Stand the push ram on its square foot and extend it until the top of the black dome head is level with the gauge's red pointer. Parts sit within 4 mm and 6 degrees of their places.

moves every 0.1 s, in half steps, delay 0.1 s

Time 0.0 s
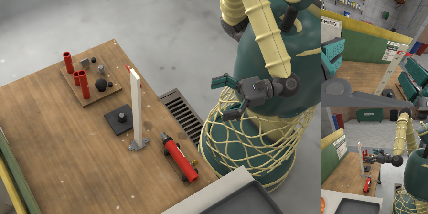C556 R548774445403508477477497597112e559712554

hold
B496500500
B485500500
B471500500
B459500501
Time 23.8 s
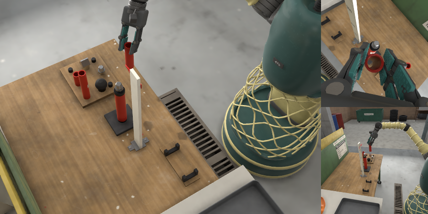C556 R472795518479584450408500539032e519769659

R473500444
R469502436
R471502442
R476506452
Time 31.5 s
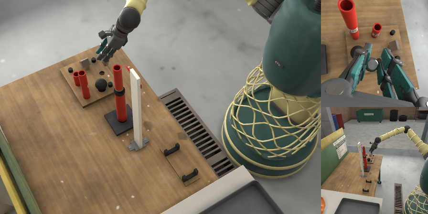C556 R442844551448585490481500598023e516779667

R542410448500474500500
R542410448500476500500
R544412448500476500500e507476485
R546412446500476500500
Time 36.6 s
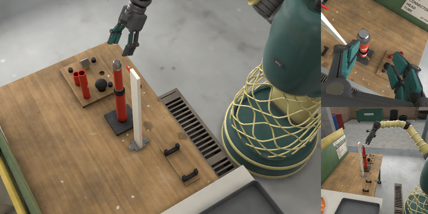C556 R465793518462585463431500572072e521760650

R468588551500512500504e485546543
R471596542502512500500
R473596538502512500500
R475598536500512500500
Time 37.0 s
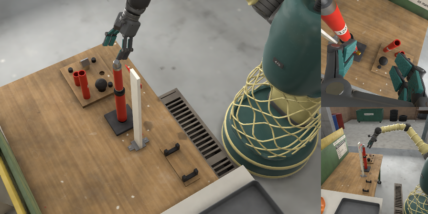C556 R458813529459585467437500577079e519770661

R477600534500512500500
R478600530500512500500
R478600528500510500500
R478600528500510500500
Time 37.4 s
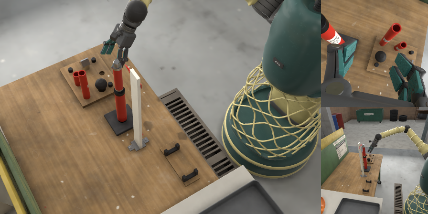C556 R452835536456585470444500583079e516778666

R478600530500512500500
R480598528500512500500
R482588524500510502500
R486568519500506502500
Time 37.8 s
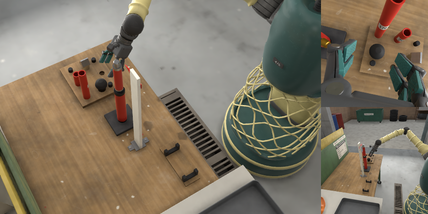C556 R447857542454585474451500587079e514785668

R489546515500504500500e493526507
R497524508e496516504
R500508502500502500500
R502498498
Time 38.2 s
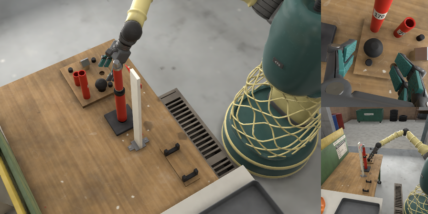C556 R445866545453585475454500589079e512790669

hold
R500502498
R491520493
R481538486
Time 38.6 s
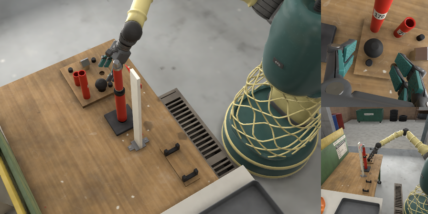C556 R445867545453585476454500589079e512790668

R472554480
R468562479
R472552482
R481534488
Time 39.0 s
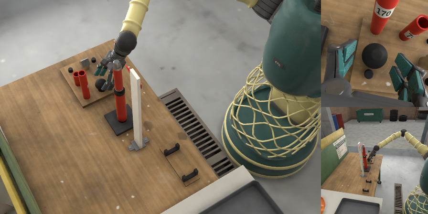C556 R439879541453585476454500589079e509792661

R492514495
hold
hold
R502498498500500500460
R502500498500500500460
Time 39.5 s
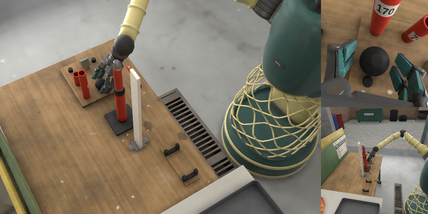C556 R437882540453585476454500589079e507794658

R502500500500500500460
R502498500500500500460
R500498500500500500490
R500498500500500500490
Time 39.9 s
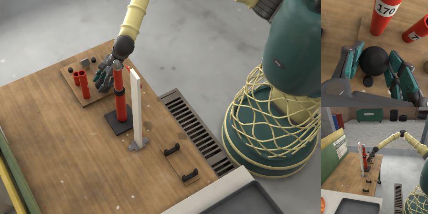C556 R437882540453585476454500589053e507794658

R502498500500500502490
hold
R502498498500500500500
hold
hold
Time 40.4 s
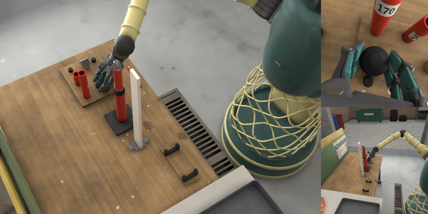C556 R437882540452585476454500589053e507794658

hold
hold
R502474500500498500500
R502446498500496500500
R509418493500488500500
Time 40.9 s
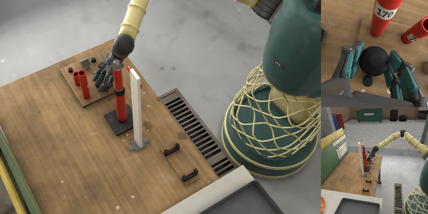C556 R437879540453585475453500588053e508793659

R517400487500480500500
R523392482500472500500
R526392480500466500500e514484523
R526392478500462500500e510492519
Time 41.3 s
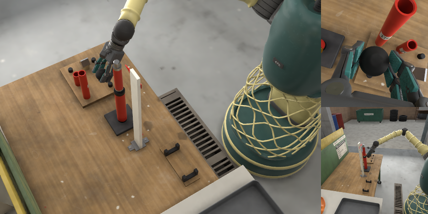C556 R441858536458585467439500579053e511788663

R528392476500460500500
R528394476500460500500
R530392475500462500500
R530394473500462500500
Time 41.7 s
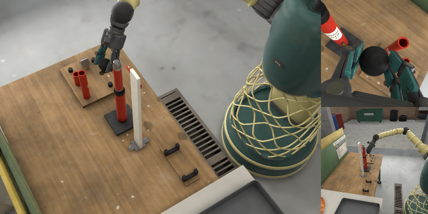C556 R446835531469585457419500558053e513785666

R530394473500462500500
R532394473500462500500
R534396473500462500500
R534396471500460500500
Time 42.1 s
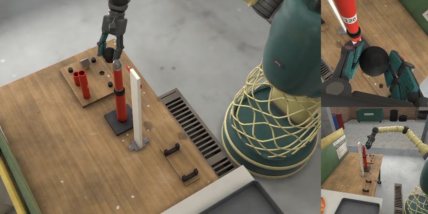C556 R453812526482585450406500533053e514781663

R534396471500460500500
R532400473500464500500
R532408473500466500500
R526426478500472500500
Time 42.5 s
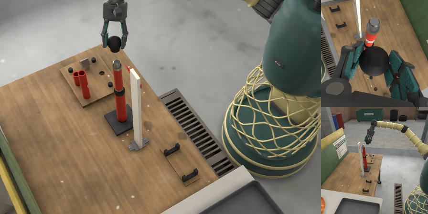C556 R460790520497585447400500505053e514775655

R517450485500482500500
R509474493500490500500
R504490498
hold
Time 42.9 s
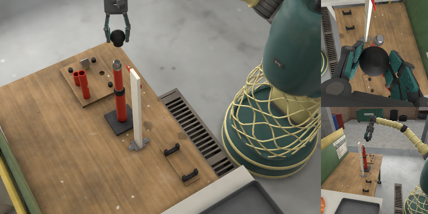C556 R463781518504585447400500492053e514772648

hold
R501498484
R499498466
R500500446500502500500
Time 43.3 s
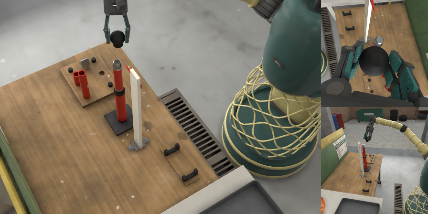C556 R463781516504585447400500492053e514772647

R501500440
R502502446
R500508456
R500514472
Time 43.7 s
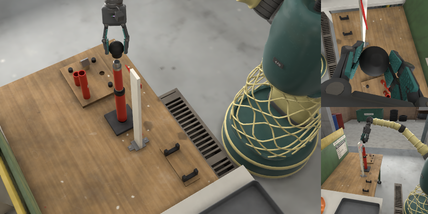C556 R463782504504585447400500493053e513770636

R501516484
R502516494
R502520498
R502524500
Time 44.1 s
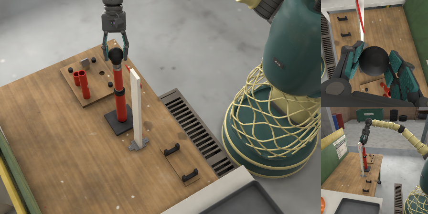C556 R462786500504585447400500493053e512771634

R502524502
R502522502
R502518500
hold
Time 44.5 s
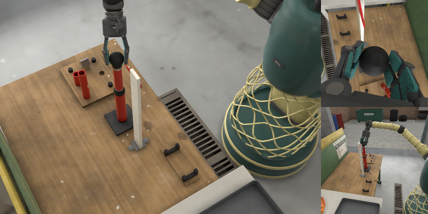C556 R463791500503585447400500493053e511773635

R500504500
R500504500
hold
R500498500500500500500
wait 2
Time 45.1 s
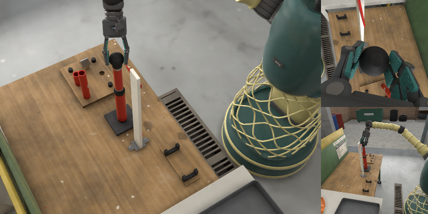C556 R463792501504584446400500493053e511773636

hold
R502500500500500500511
hold
hold
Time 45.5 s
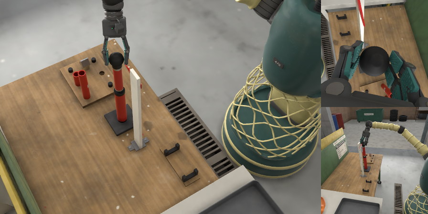C556 R463792501504584446400500493063e511773636

hold
hold
R501486508
R500470520
R501446534
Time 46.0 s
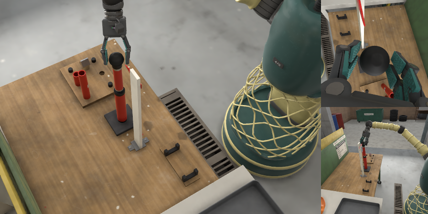C556 R462791501504584446400500493064e511773636

R500428544
R498420546
R500422544
R499436536
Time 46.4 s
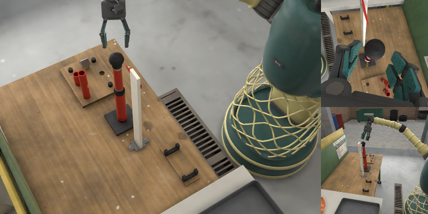C556 R462777510504584446400500493064e514769640

R500454526
R499476514
R500492504
hold
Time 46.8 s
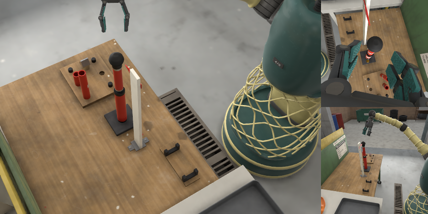C556 R462766517504584446400500493064e516766642

hold
hold
hold
hold
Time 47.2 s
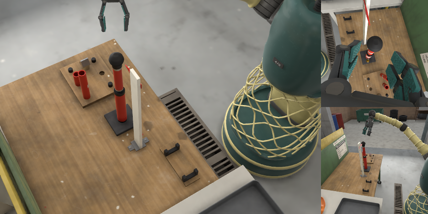C556 R462766517504584446400500493064e516766642

hold
hold
hold
hold
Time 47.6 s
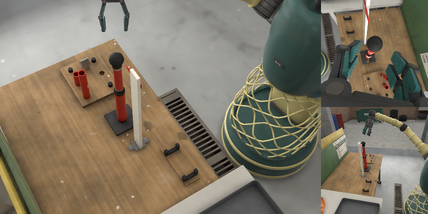C556 R462766517504584446400500493064e516766642

done
